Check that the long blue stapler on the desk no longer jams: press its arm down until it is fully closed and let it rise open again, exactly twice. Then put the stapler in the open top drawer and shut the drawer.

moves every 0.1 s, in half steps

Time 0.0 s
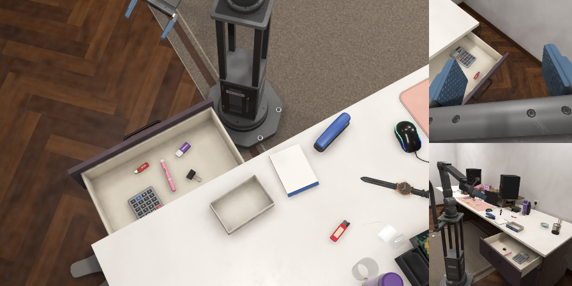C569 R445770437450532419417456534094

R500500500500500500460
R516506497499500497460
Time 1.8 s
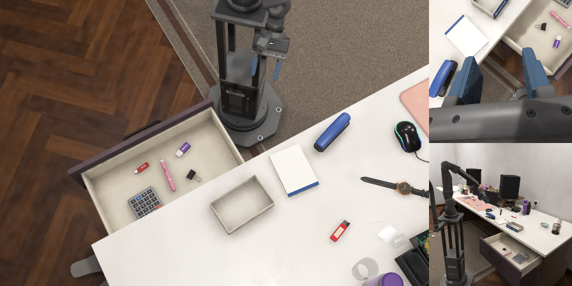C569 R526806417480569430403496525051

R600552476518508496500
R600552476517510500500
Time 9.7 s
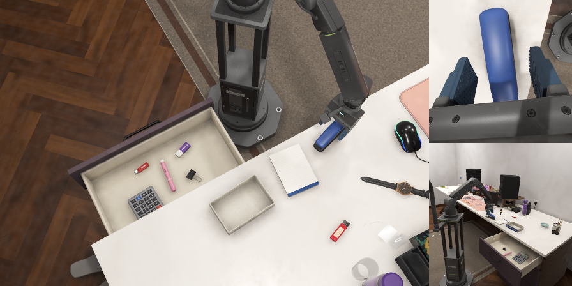C569 R579864401471591472429500571066

R500554500
R500544500
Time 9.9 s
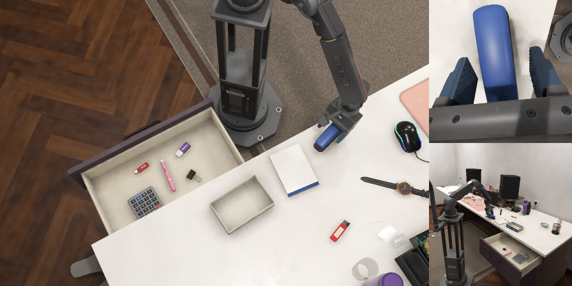C569 R579869401471591472429500571066

R500526500
hold
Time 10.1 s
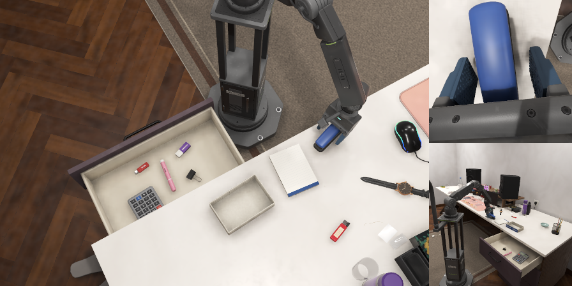C569 R579872401471591471429500571066

hold
R500500500
hold
R500500500500500500460
R500500500500500500460
R500500500500500500460
hold
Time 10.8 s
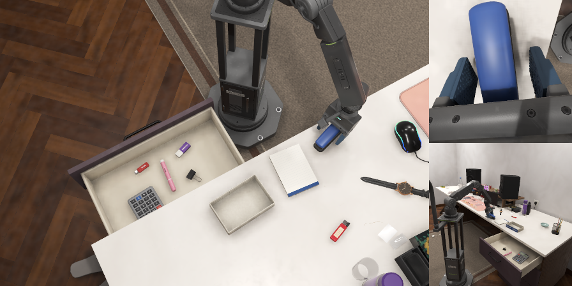C569 R579872401471591471429500571064

R500500500500500500460
R500500500500500500460
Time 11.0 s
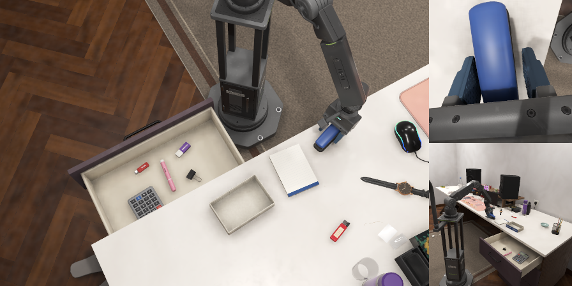C569 R579872401471591471429500571046

R500500500500500500460
R499500502500500500463
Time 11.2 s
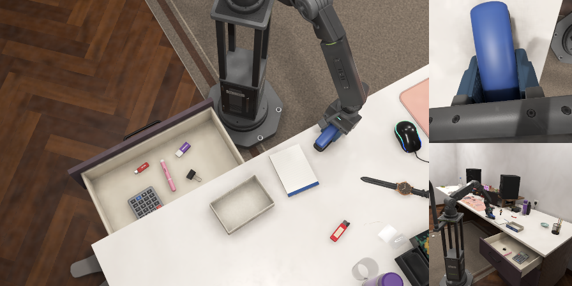C569 R579871401471591471429500571036

hold
hold
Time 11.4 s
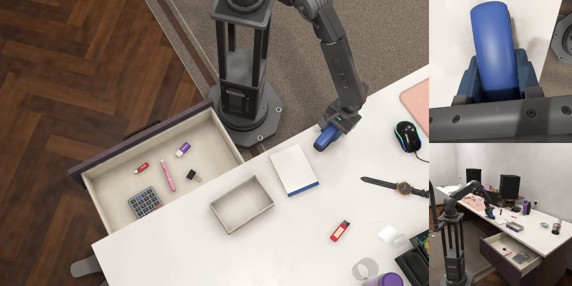C569 R579871401471591471429500571035

R500488500
R500466500
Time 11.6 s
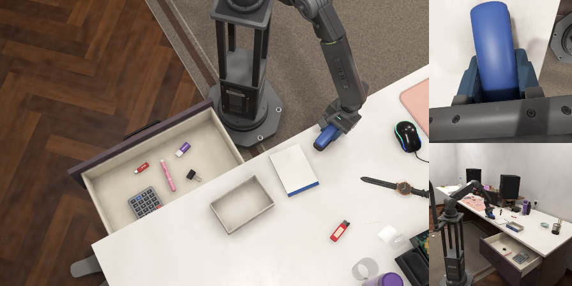C569 R579870401471591471429500570035

R499444497497492501500
R495432496491478501500
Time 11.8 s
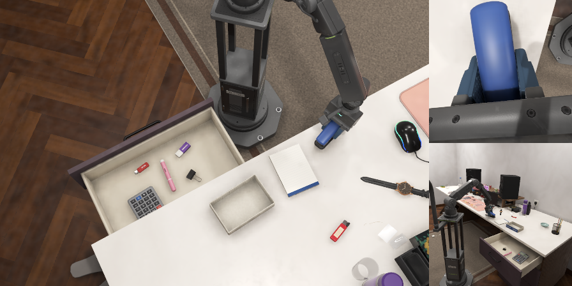C569 R578864401472591469426500568035

R480436497489468502500
R457446495488466504500
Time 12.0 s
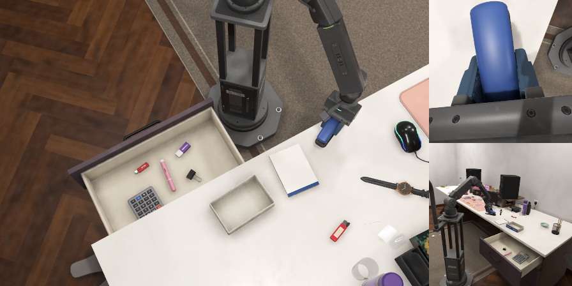C569 R576857400476589462418503558035

R430466494493466508500
R408484495497468509500
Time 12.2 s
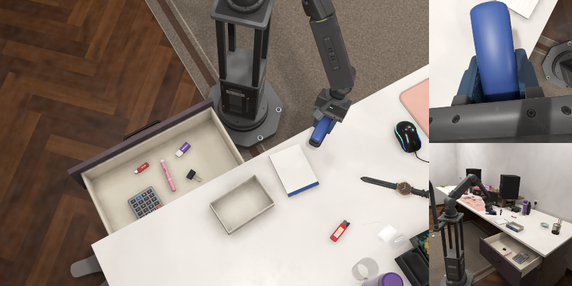C569 R568854400478588457412501547035

R393496496500472511500
R387502496501474509500
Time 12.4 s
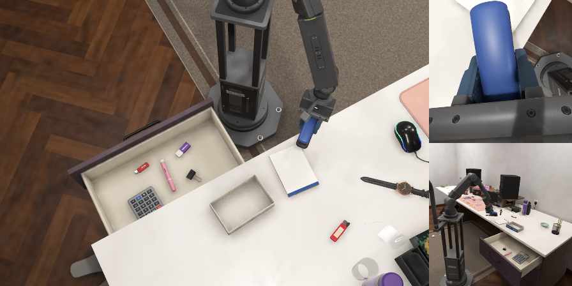C569 R556854399480587455408498538035

R386502498501476509500
R388502499502476507500
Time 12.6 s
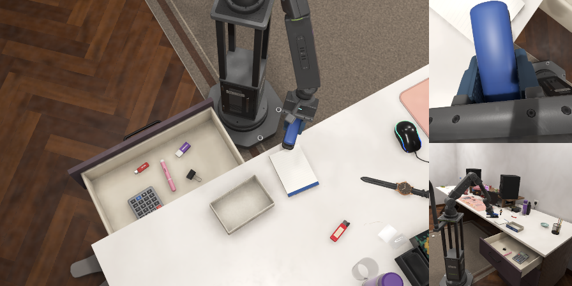C569 R544855399482587453405496530035

R389502497502478505500
R389504497503480503500
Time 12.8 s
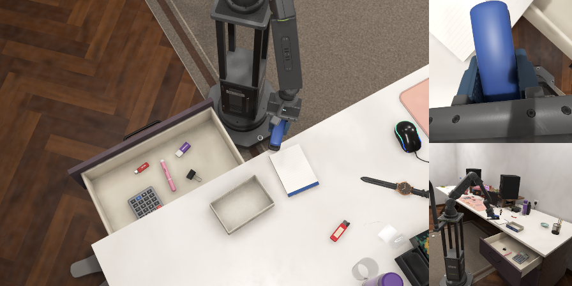C569 R533855398484587453403494521035

R388502499503480503500
R388502499501482503500
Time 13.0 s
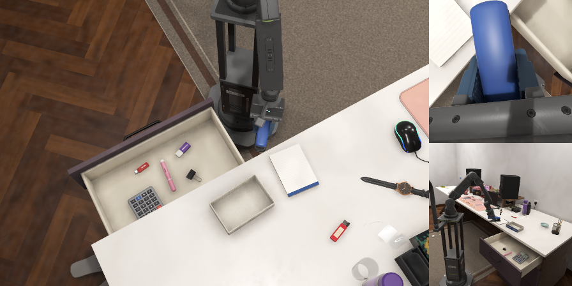C569 R521856398487587453401493514035

R389502497499482502500
R389502497499482502500
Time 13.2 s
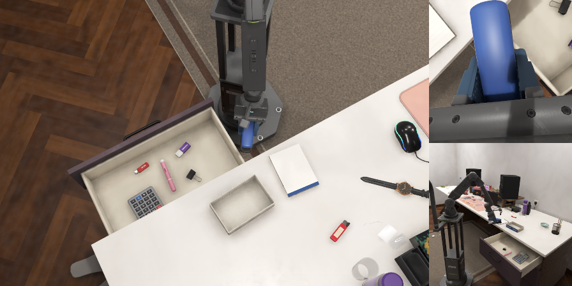C569 R509856397490587452401493508035

R391506497502480501500
R391514497502478501500
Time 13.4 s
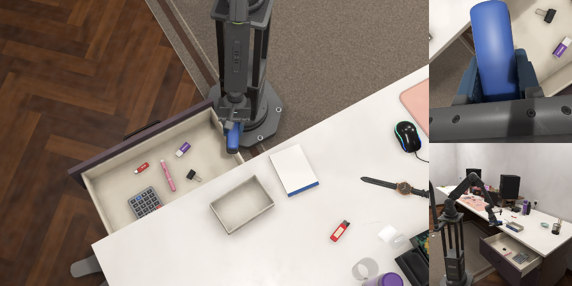C569 R498857397494587452400493500035

R401526497502474501500
R416540498504468499500
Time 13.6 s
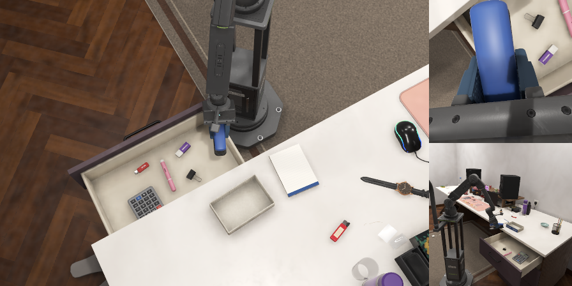C569 R488860397499588452401493490035

R437556499507464498500
R458566500509464499500
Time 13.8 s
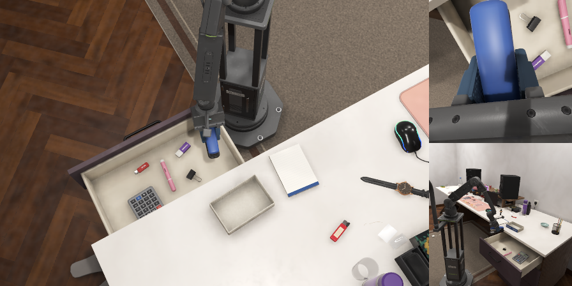C569 R482867397506589455403494476035

R476572502510464497500
R489576502510464495500
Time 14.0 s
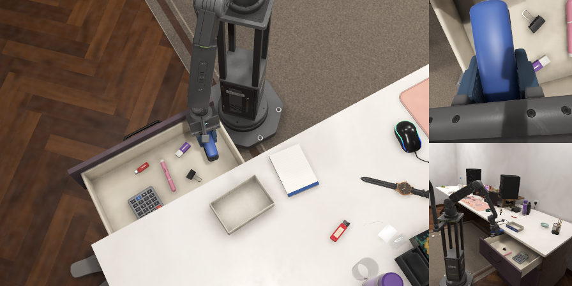C569 R480875397513591460407497463035

R495580502508470496500
R498584499505482498500
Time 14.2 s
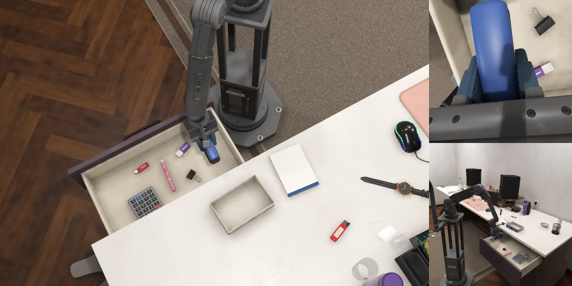C569 R479884397518591464411499454035

R500576500503492499500
R500562500
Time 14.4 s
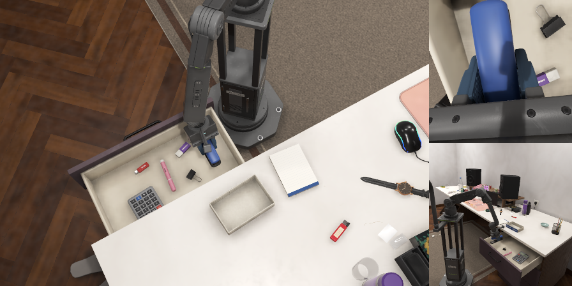C569 R479891397519592465412500452035

R500538500
R499516502
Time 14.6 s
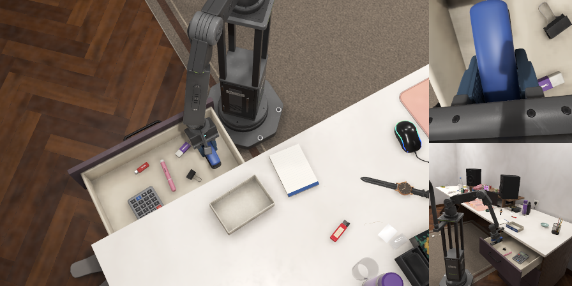C569 R479895397519592465412500452035

hold
hold
hold
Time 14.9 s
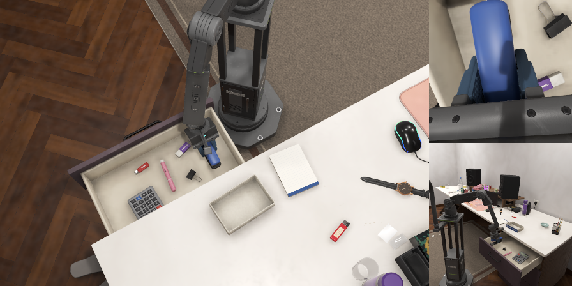C569 R479895397519592465412500452035

R500520500
R500544500
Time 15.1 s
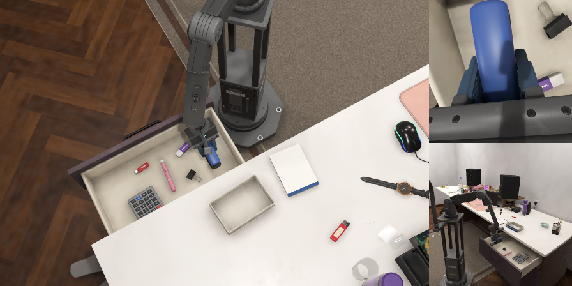C569 R479896397519592465412500452035

R500552500
R498544499
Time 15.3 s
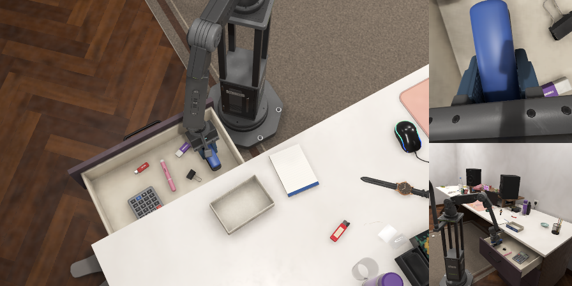C569 R479902397519592465412500452035

R498536499
R500526500
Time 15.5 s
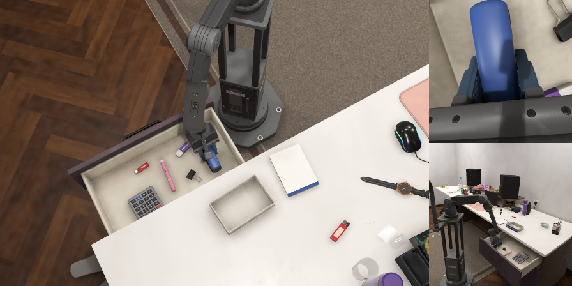C569 R479906397519592465412500452035

R500514500
hold
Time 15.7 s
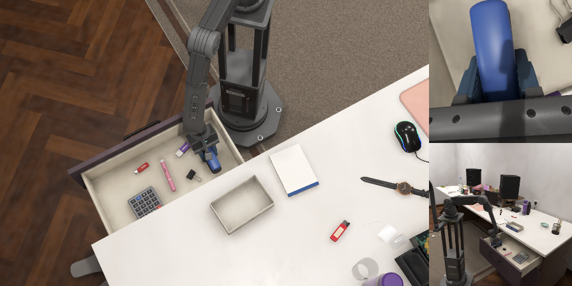C569 R479908397519591464412500452035

R500502500500500500500
hold
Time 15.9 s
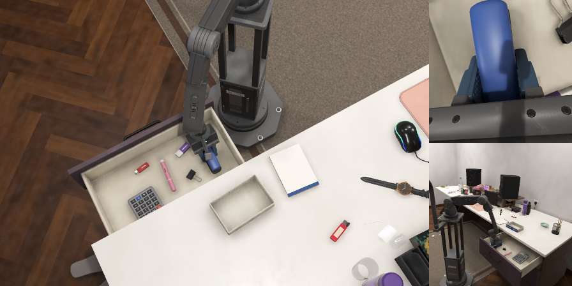C569 R479908397519592464412499452035

hold
hold
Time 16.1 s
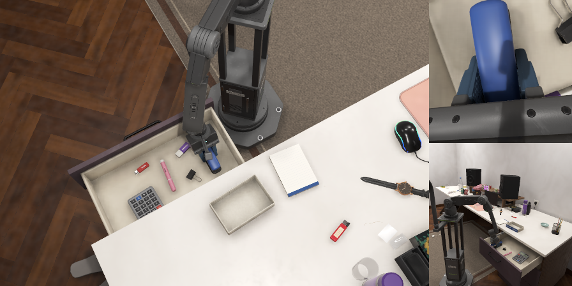C569 R479908397519592464412499452035

R502502501500500500521
hold
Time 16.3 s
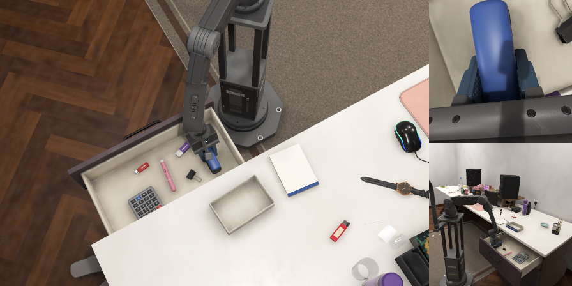C569 R479908397518592464412499452035

hold
hold
